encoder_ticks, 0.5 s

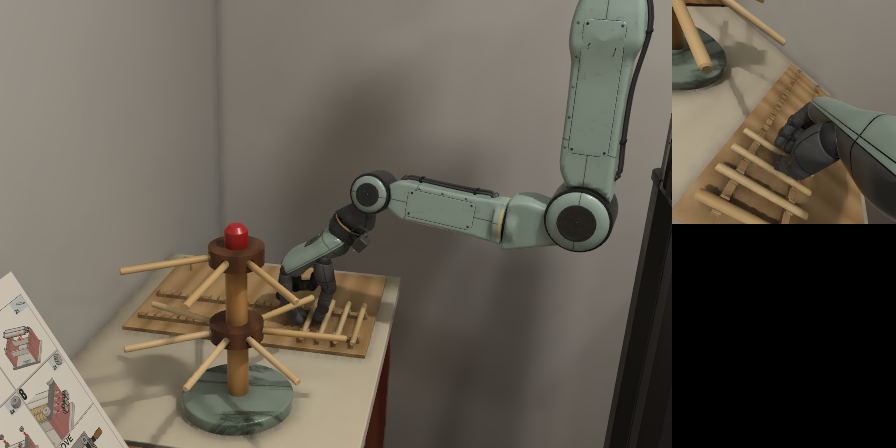R joints 14 -8 101 9 -61 -16, 497 -59 29, -7 0 -100, 100 0 -7, 14, tips 20 40 149, 30 73 150, 8 73 150, -13 48 80. Torso joints 783. Camera 246 1213 712, 15 -92 -36, -98 -17 3
2211,1953,3196,2150,1355,1861,14,20,40,149,30,73,150,8,73,150,-13,48,80,783

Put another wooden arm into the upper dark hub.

2211,1954,3195,2150,1356,1861,4,20,44,149,30,68,150,8,68,150,-13,48,79,783
